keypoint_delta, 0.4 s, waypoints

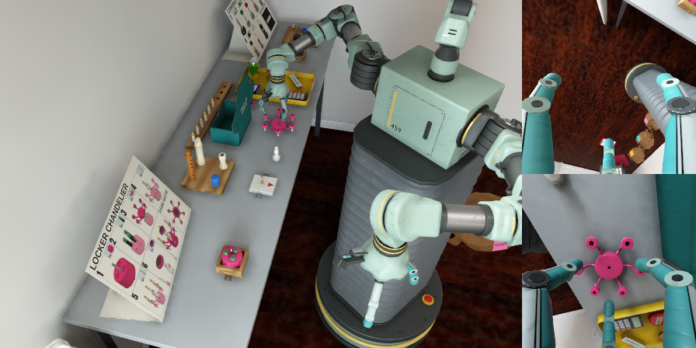R 39 1143 1442, 0 100 -1, -46 1 89, 85, tips 0 -51 146, 44 25 147, -44 25 147. L 218 834 468, 0 100 0, -64 0 77, 142, tips 0 82 147, 71 -41 147, -71 -41 147. Base. Camera 1236, -2 72 69, 100 2 0

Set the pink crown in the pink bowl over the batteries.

R503509509501499497497499505t500500500i500500500m500500500 L500500500 B500500500
